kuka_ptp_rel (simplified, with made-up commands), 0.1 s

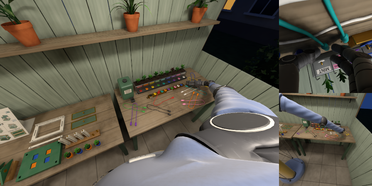R joints 39 59 -97 16 33 48 42, 725 -1029 867, 80 17 -58, 4 94 34, 25, tips 0 -24 177, 15 24 178, -15 23 178. Torso joints 922. Base. Camera 128 -44 1735, 61 -26 -75, -40 -92 -1

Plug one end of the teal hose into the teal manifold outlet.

PTP_REL {A1 -0.22, A2 -0.29, A3 1.02, A4 -0.42, A5 -0.89, A6 0.53, A7 -1.01}
GRIP(22.6)
